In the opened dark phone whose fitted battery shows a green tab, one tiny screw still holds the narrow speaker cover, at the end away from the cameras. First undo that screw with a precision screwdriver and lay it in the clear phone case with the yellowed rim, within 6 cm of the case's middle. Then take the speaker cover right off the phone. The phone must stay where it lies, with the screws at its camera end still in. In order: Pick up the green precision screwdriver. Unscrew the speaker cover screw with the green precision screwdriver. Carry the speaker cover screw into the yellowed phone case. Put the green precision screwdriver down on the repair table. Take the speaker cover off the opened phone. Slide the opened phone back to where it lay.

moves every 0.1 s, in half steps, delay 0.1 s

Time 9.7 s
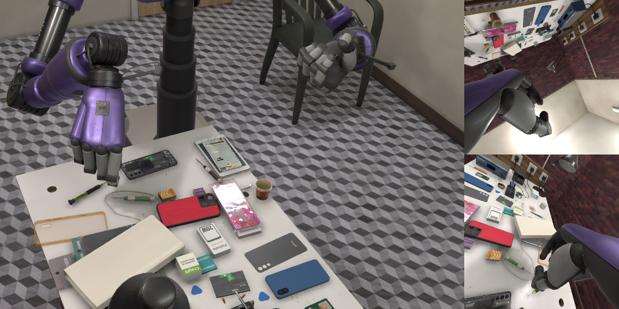C540 R442758530500600500503500400009t530557695i532607698m510576630r483570616l463568604e360757620 L581670565485420442562446557010t529444696i530391698m511424630r483430616l463432605e635747742

L487492490521516546500e485500474
L483494492521516546500e479506474
L480498493521516548500e484504475
L479498494521516548500e487502478
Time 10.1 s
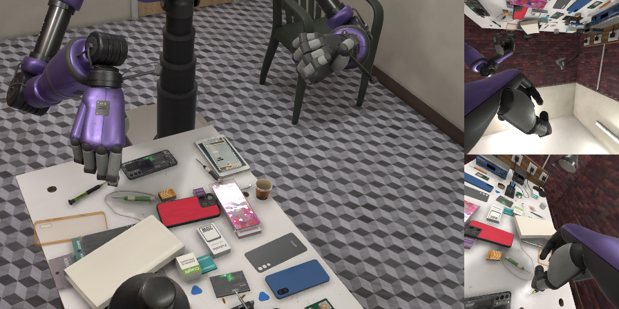C540 R442758530500600500503500400009t530557695i532607698m510576630r483570616l463568604e360757621 L580670561509432428587470539010t529444696i530391698m511424630r483430616l463432605e636743738

L478500499520518547500
L476500499521518548500
L473506500523518547500
Rm499500500 L470506500521520548500
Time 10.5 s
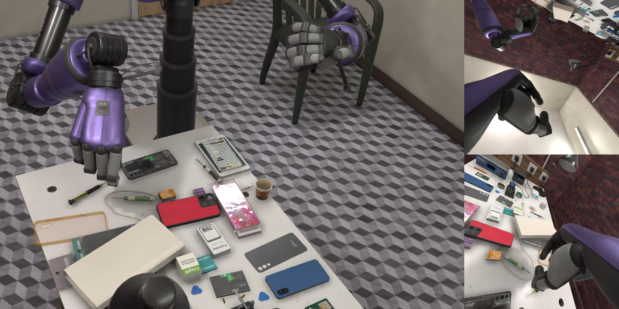C540 R442758530500600500503500400009t530557695i532607698m510576630r483570616l463568604e360757621 L576672559523452415597502525009t529444696i530391698m511424630r483430616l463432605e638740736

L470510503521518548500e486506482
Ri501500500 L468512503523518550500e495498484
Rm499500500 L466510505523518550500e492500484
L465512507523518550500e489502484
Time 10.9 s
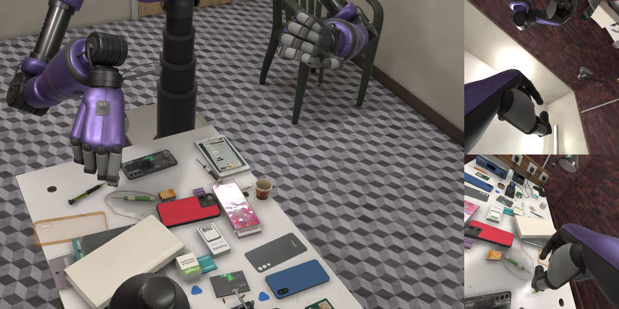C540 R442758530500600500503500400009t530557695i532607698m509576630r483570616l463568604e360757620 L570677558525475406593532516009t529444696i530391698m511424630r483430616l463432605e639739735

L464514508523516550500e491500486
L461518509523516550500e492500487
L460516510523516550500e492500487
L462516511523516550500e494500488
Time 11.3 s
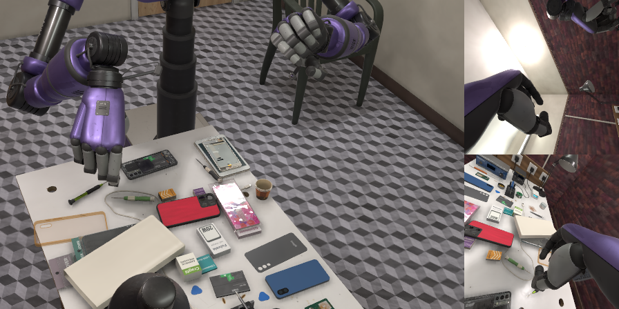C540 R442758530500600500503500400009t530557695i533607698m508576630r483570616l463568604e360757621 L561683559515506401572568515009t529444696i530391698m511424630r483430616l463432605e639736733

L463516513523514550500e497496488
L462518514523512547500e498494489
L464516515523512547500e498494489
L464516515524512548500e500492487
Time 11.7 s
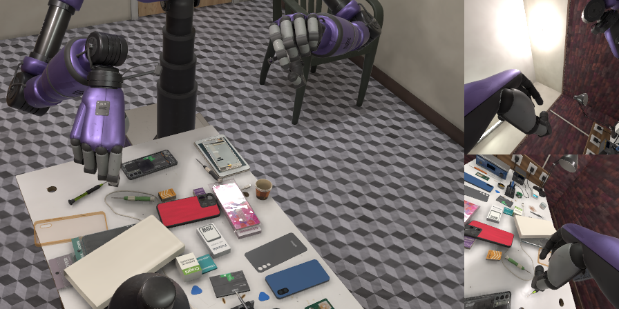C540 R442758530500600500503500400009t530557695i533607698m508576630r483570616l463568604e360757620 L552689562498526404543587523009t529444696i530391698m511424630r483430616l463432605e640734731

Rm499500500 L465516517524510548500e501490488
L467518518524508545500e503488490
L470518517522508544500e503488490
L470518517524508545500e504486488
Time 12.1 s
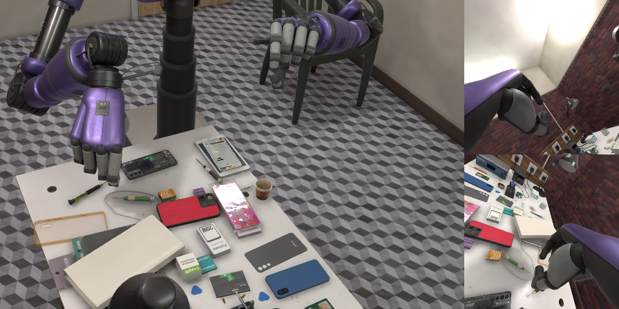C540 R442758530500600500503500400009t530557695i533607698m508576630r483570616l463568604e360757620 L543694565478539411510592538009t529444696i530391698m511424630r483430616l463432605e641732730

L472516517525506544500e504486488
L472516517523504542500e506482489
Rm499500500 L475516516522504541500e506480489
Ri501500500 L480516517521502538500e507482490
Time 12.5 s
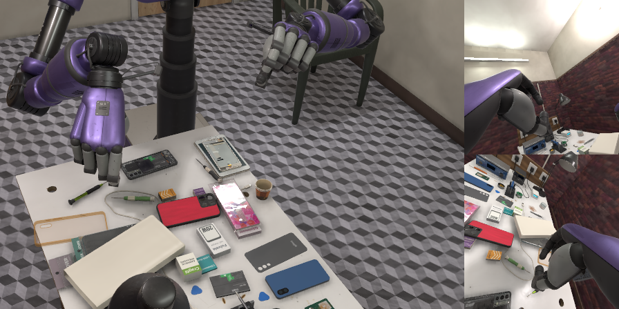C540 R442758530500600500503500400009t530557695i533607698m507576630r483570616l463568604e360757620 L537698569461543419483584552009t529444696i530391698m511424630r483430616l463432605e642730729

L482520517523502537500e508482489
L482518517523500537500e508480489
L484516515521500536500e506480489
L486516515520498533500e506480489
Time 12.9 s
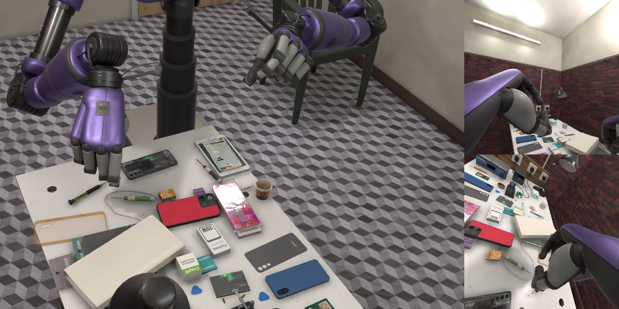C540 R442759530500600500503500400009t530557695i534607698m507576630r483570616l463568604e360758620 L532703573447541426460565565009t529444696i530391698m511424630r483430616l463432605e643729729

L486520515520498533500e508478489
L489520514520498533500e507480490
L492518514520498530500e507480490
L492518514520496527500e507480490
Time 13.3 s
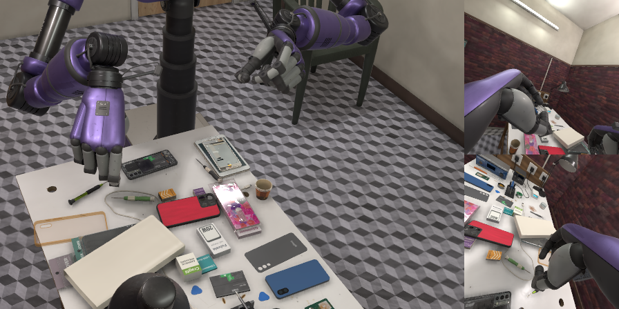C540 R442758530500600500503500400009t530557695i534607698m507576630r483570616l463568604e360757621 L529707576437535430443540572009t529444696i530391698m511424630r483430616l463432605e644726728

L493518512518496526500e507480490
L495518514516496525500e508482493
L496520515516496522500e508482493
L498518513514494521500e506482492
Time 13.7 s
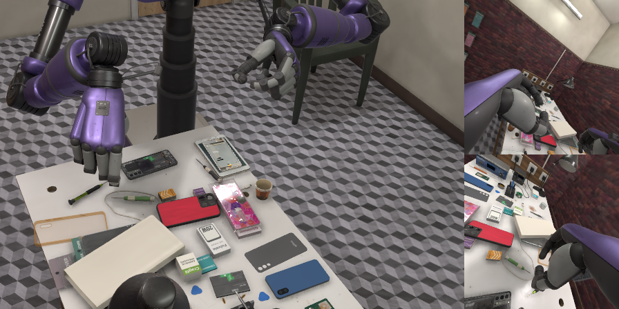C540 R442758530500600500503500400009t530557695i534607698m507576630r483570616l463568604e360757621 L528711579432528432433514573009t529444696i530391698m511424630r483430616l463432605e645724727

L497518510514494521500e506482492
L497516510513494520500e506484492
L499516512514496518500e508484493
L499516512512496517500e506486495
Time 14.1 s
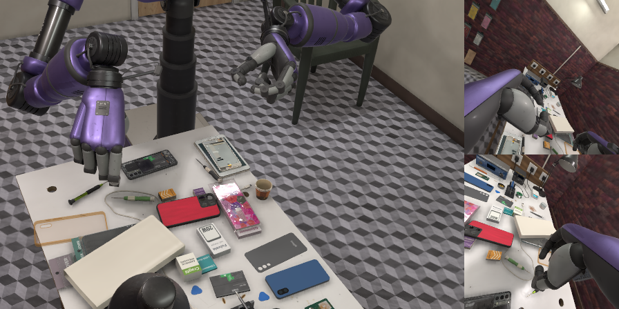C540 R442758530500600500503500400009t530557695i534607698m507576630r483570616l463568604e360757621 L528714581431523431429497570009t529444696i530391698m511424630r483430616l463432605e645722726

L500514510511494516500e506486495
Rm499500500 L500512510510494513500e504488495
L500512510510496510500e505488496
L501512508507496510500e505490496
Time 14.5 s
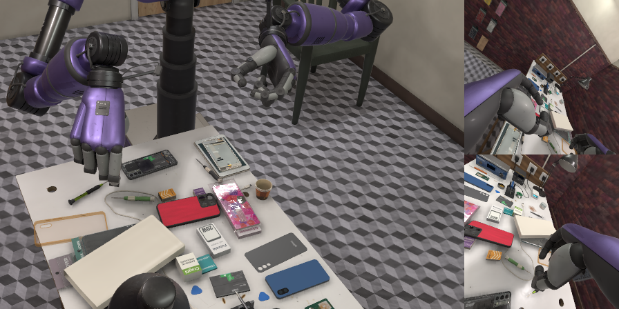C540 R442758530500600500503500400009t530557695i534607698m506576630r483570616l463568604e360757620 L528718583432520430427479565009t529444696i530391698m511424630r483430616l463432605e646721726

L501512508506496509500e504492498
L501508508507496508500e504492498
L500506507505498506500e502490497
L498506506506498505500
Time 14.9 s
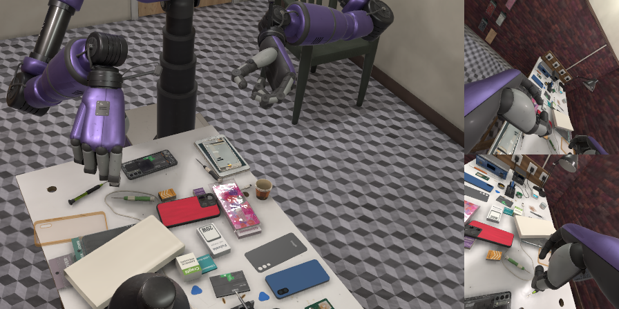C540 R442758530500600500503500400009t530557695i534607698m506576630r483570616l463568604e360757620 L529720584433518428427472562009t529444696i530391698m511424630r483430616l463432605e646720726

L499506504505498504500
Ri501500500m499500500 L499502504
L499500504502500501500e503494500
Le503492500
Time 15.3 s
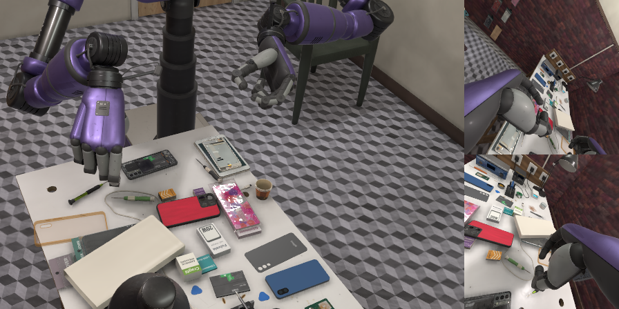C540 R442758530500600500503500400009t530557695i535607698m506576630r483570616l463568604e360757620 L529722585433518428427468560009t529444696i530391698m511424630r483430616l463432605e646720725

L499500502500500500500
hold
hold
R502500501
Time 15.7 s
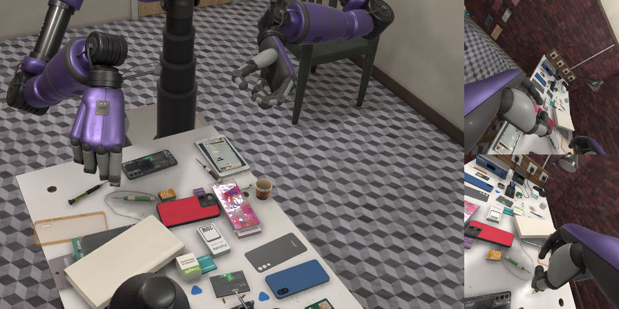C540 R442758530500600500503500400009t530557695i536607698m505576630r483570616l463568604e360757621 L529722585433518428427467560009t529444696i530391698m511424630r483430616l463432605e647719726

R512508501
R526518502
R540530503
R550538503500502500500
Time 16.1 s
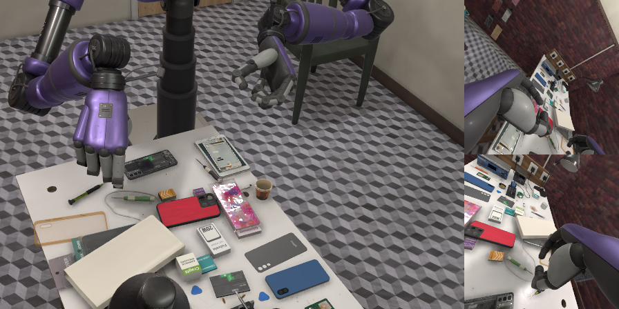C540 R446761530500600500503500400009t530557695i536607698m505576630r483570616l463568604e363759621 L530722585433518428427467559009t529444696i530391698m511424630r483430616l463432605e647719726

R550542503
R548542503
R535542503
R520542503e510512510
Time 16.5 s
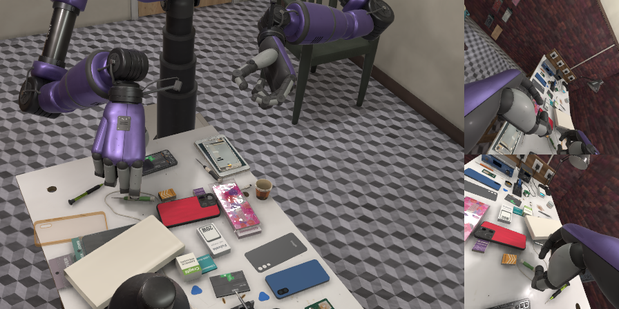C540 R457771530499600501502501400009t530557695i536607698m505576630r483570616l463568604e370762623 L529722585433518428427467559009t529444696i530391698m511424630r483430616l463432605e647719725

R508538503
R499530502i499500499
R499516502
Ri499500500
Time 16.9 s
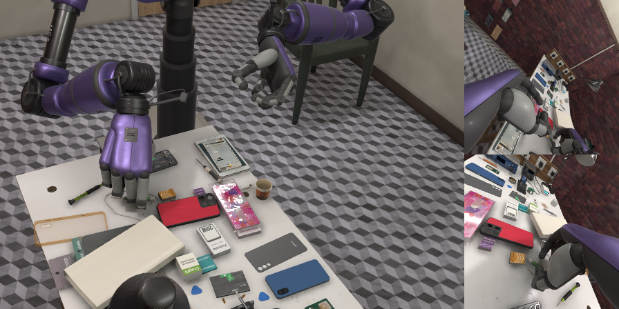C540 R458779530499600501502501400009t530557695i535607698m505576630r483570616l463568604e369764625 L529722585433518428427467560009t529444696i530391698m511424630r483430616l463432605e647720725

hold
hold
hold
R499500502
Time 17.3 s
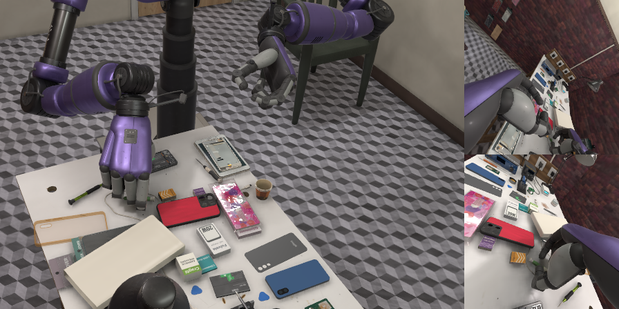C540 R459779530500600500502500400009t530557695i535607698m505576630r483570616l463568604e368764626 L529722585433518428427467560009t529444696i530391698m511424630r483430616l463432605e647720725

R499502502i501500500
R499504502
hold
R499502502
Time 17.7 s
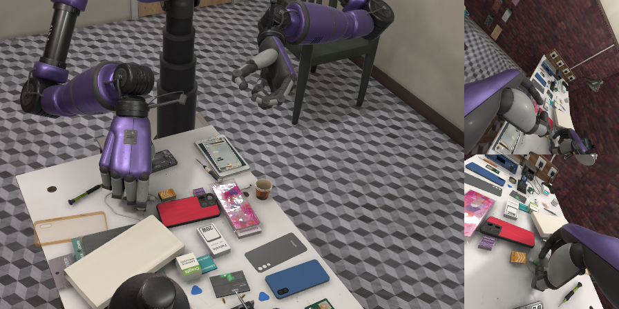C540 R459780530500600500502500400009t530557695i536607698m505576630r483570616l463568604e368764626 L529722585433518428427467560009t529444696i530391698m511424630r483430616l463432605e647720725

R499502502i499500500
R499504502
hold
R498502503
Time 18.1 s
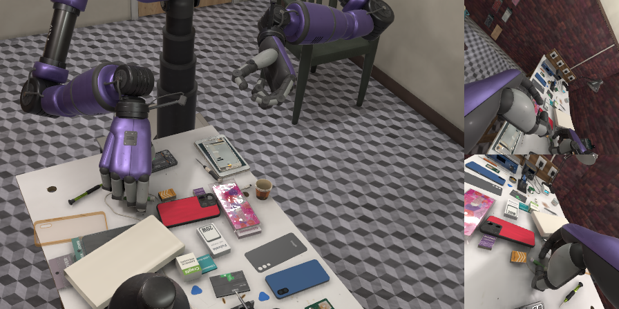C540 R459781530500600500502500400009t530557695i535607698m505576630r483570616l463568604e368765626 L529722585433518428427467560009t529444696i530391698m511424630r483430616l463432605e647720725

R498502503
R499504502
hold
R500504503i498500500m501500500
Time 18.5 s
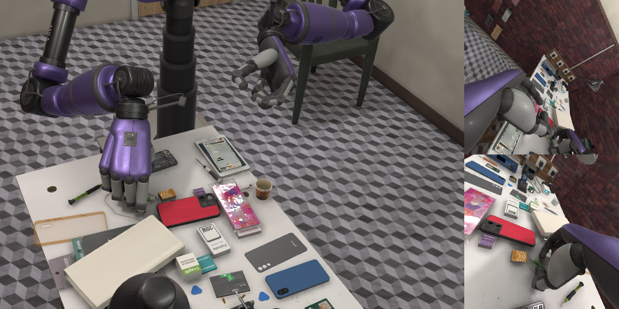C540 R458782530500600500502500400008t530557695i535607698m505576630r483570616l463568604e368765627 L529722585433518428427467560009t529444696i530391698m511424630r483430616l463432605e647720725

R500506503i496500500m502500500
R499498502i496500501 L499498502
Rt500500501i495500501m502500501
Rm501501501
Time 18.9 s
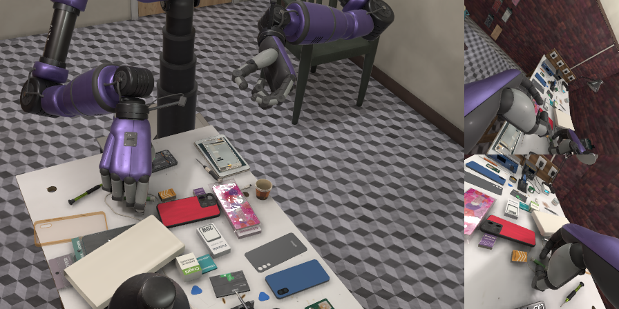C540 R459781530500600500502500400008t529557695i532608698m507575629r483570616l463568604e368765627 L530722585433518428427467559009t529444696i530391698m511424630r483430616l463432605e647720725

Ri496499500
hold
Ri498498500
Rt500504500i501495500
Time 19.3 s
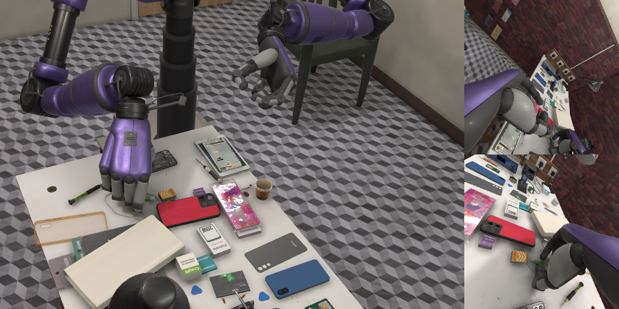C540 R459781530500600500502500400008t529557696i530608698m509575628r483570616l463568604e368765627 L530722585433518428427467560009t529444696i530391698m511424630r483430616l463432605e647719725

R499500502t500505500i503494500
R499498502i504494499m498502502
Rt500503499i503493499
Ri502494500
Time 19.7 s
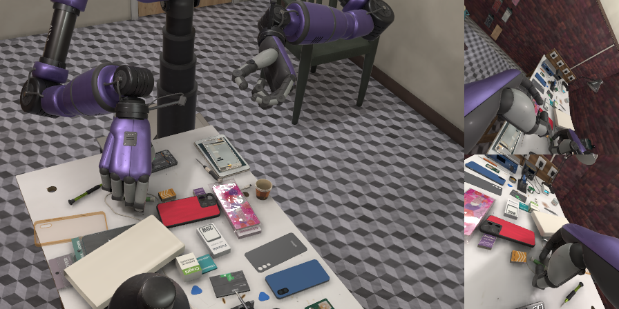C540 R458781530500600500502500400002t529561696i533604699m508576629r483570616l463568604e368765627 L530722585433518428427467559009t529444696i530391698m511424630r483430616l463432605e647720725

Rt500502500i501495500
Rt500502500i501495500
Rt500503500i500495499
Rt500499500i499500500m501500500
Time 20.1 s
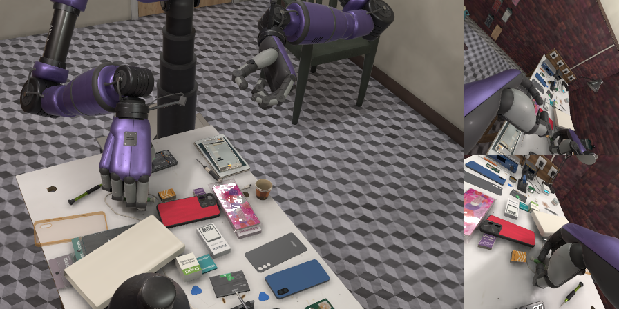C540 R458781530500600500502500400000t529564696i535597699m507576630r483570616l463568604e368765627 L530722585433518428427467560009t529444696i530391698m511424630r483430616l463432605e647719725

Rt500501499i498499498m501500499r500500499l500500499
Rt501504498i499497498m502500495r500500495l501501496
Rt501506498i499495498m502499494l501501495
Rt501505498m501500494r500500495l502501496
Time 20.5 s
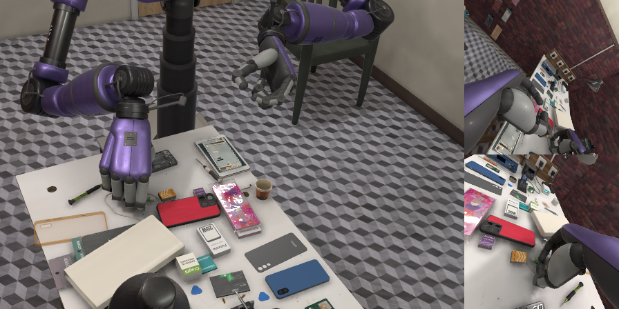C540 R458781530500600500502500400000t529565695i534596697m509576627r483570613l463569602e368765627 L530722585433518428427467560009t529444696i530391698m511424630r483430616l463432605e647719725

Rt500503499i499497499m501500494r500500495l501501496
R500486503m501500495r500501495l500501496 L497500500
R499462502i500496499m501500495r500501495l500501496 L492500497e488516499
R500434503501502496500t501505499i500495498m501500495r499501495l500501496 L487500490e481528496
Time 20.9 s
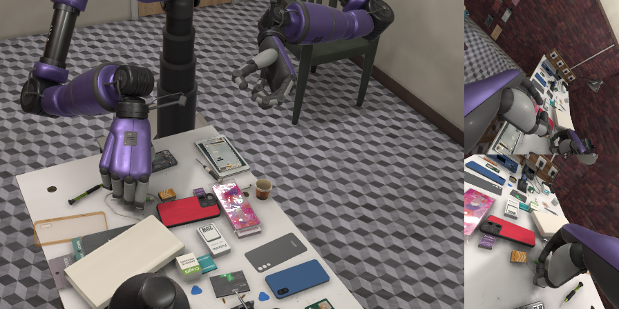C540 R459780530500600500502500400000t529565695i532596698m510576620r483571607l463570597e368765626 L529722585433518428427467559009t529444696i530391698m511424630r483430616l463432605e647720725

R505412506502504491500m501500495r499501496l500501496 L484502488e476530489
R514412508503504482500t501506498i501494497m500501495r499501496l500501496 L481504486e474530488
R522428511505506474500m500501496r500502497l500501497 L482502484e471532488
R525444514507508468500m500502497r500502497 L482500484e471532488
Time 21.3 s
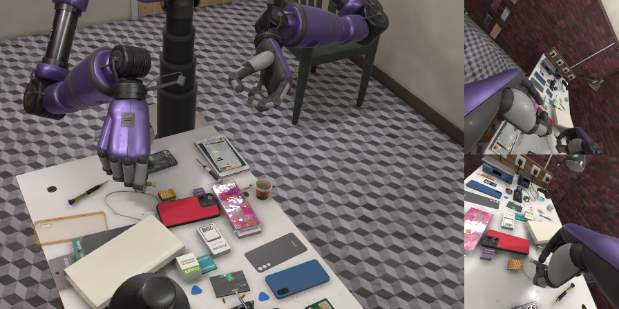C540 R461762531511599500499501400000t529565696i532595698m511577613r482572601l462572591e374763622 L526723581433518428427467560009t529444696i530391698m511424630r483430616l463432605e640727723

R525458516507510468500 L481504486e471530488
R526462515505510466500t500506498m500501499r499502498l500501499 L482504484e470530490
R526464515505510466500 L484502485e469530492
R525466516505510466500 L481502486e469530492
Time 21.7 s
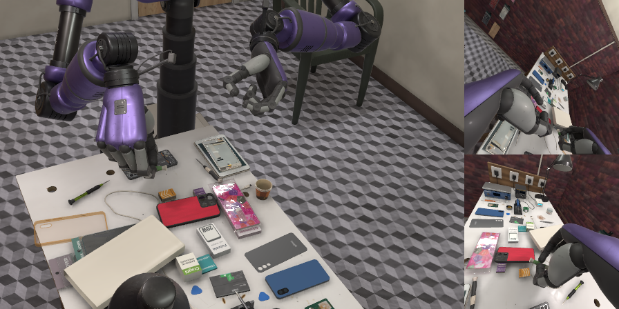C540 R469752534536593503493506400000t529566696i532595698m511579610r482574598l461573589e382768628 L522724577433518428427467560009t529444696i530391698m511424630r483430616l463432605e634733721

R528468516504510468500 L482502484e467528490
R528466516504510468500 L481504486e467528490
R527466518505508466500 L482502487e467528490
R527468518505508466500 L484502485e467528490
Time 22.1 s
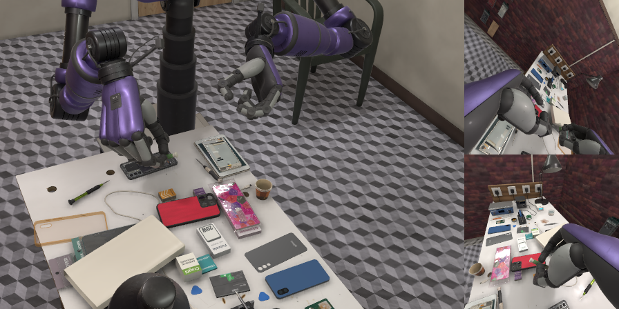C540 R477744537559581503488512402000t529566696i532595698m511579610r482574598l461574589e390774636 L518725573433518428427467560009t529444696i530391698m511424630r483430616l463432605e627739718

R528468516503510465500e536522539 L482502484e466526492
R528470519502510467500e511516536 L482502484e466526492
R528470519504510468500e494514531 L481502486e465524494
R527470518505510466500e490514530 L481504486e465526494
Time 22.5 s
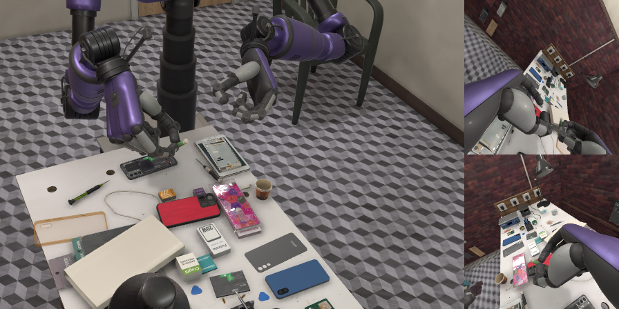C540 R483737540576565501486518403000t529566696i532595698m511579610r482574598l461574589e393777643 L515726570433518428427467560009t529444696i530391698m511424630r483430616l463432605e622743717

R530470517503510465500e489514534 L484502485e463524493
R530470517503508465500e491516538 L484504485e469518492
R531470518505508464500e496516539 L481500486e475508486
R528472519505508466500t499506497m500500499r500501499e493514537 L484502485e482502484
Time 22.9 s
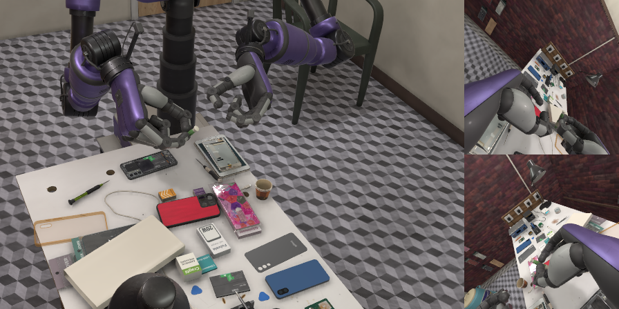C540 R491730543590544497484525405000t529566696i532595698m511579610r482574598l461574589e390781651 L511727566433518428427467560009t529444696i530391698m511424630r483430616l463432605e614748715

R525476516503508470500e489512532 L484502488e485500486
R519478514502508474500e491508526 L489500492e488500489
R516484512502506481500e496506519 L490502493e492498491
R511490508501502486500e503502510 L494500495e495498494
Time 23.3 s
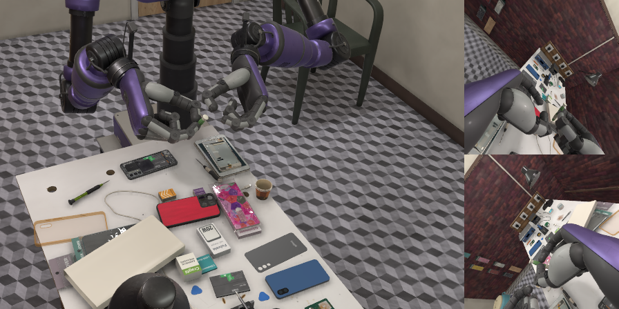C540 R497723546597523492484532406000t527566695i532595698m511579609r482575598l461574589e387784659 L508727562433518428427467560009t529444696i530391698m511424630r483430616l463432605e611749713

R504496505500500493500e506500499 Le498498496
Re506498492
hold
hold
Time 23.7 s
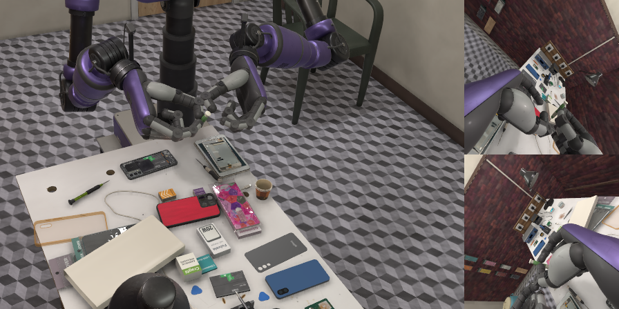C540 R499721547598517491485533407000t527566695i532595698m511579609r482575598l461574589e386784662 L508728562433518428427467560009t529444696i530391698m511424630r483430616l463432605e610749712

R499498502503504492500e494498495 L492500497
R499498504506506485500e479500504 L486502489
R497500508510510480500e483504520 L480502483
R497500508512512474500e492506531 L478504479
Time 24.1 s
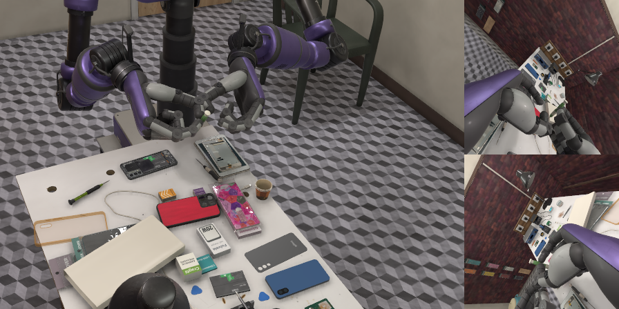C540 R499721547599509487485539409000t527566695i532595698m511579609r482575598l461574589e382785665 L505728559433518428427467560009t529444696i530391698m511424630r483430616l463432605e607749710

R497498508510510477500e498506529 L477504480
R496500505506506485500e502504517 L476504479
R498498503503504492500 L476502479
L476504479500498500500
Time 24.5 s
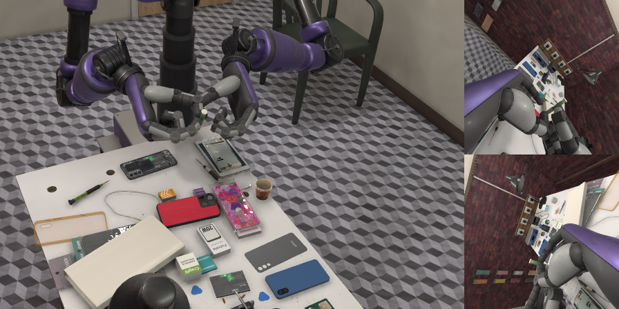C540 R499720547598497482485546412000t527566695i532595698m511579609r482575598l461574589e381786671 L501729554433517428427467560009t529444696i530391698m511424630r483430616l463432605e604748707

L479504482e480496480
L482502484e486492482
L487502488e488494486
L490502493
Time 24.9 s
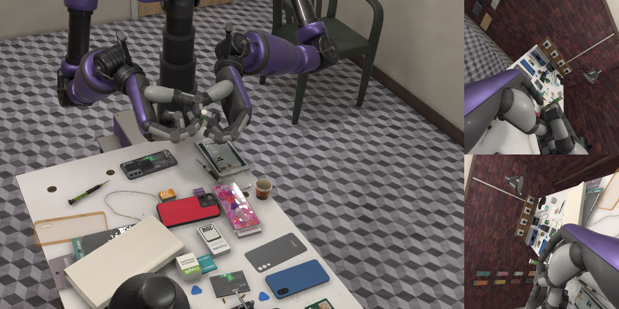C540 R499720547598497481485546412000t527566695i532595698m511579609r482575598l461574589e382786672 L497731549433517427427467559009t529444696i530391698m511424630r483430616l463432605e598748703

L492500497
hold
hold
hold
Lt500498500i500504500
